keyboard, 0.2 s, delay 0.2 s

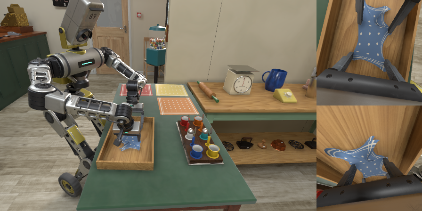R -113 521 651, 2 90 44, -100 0 3, 79. L -115 521 754, 0 91 -41, -100 0 -1, 90. Base. Camera 543, 2 46 89, 100 -4 0

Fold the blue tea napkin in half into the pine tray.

R> w2 z2 L> r1 s3 j1 x3
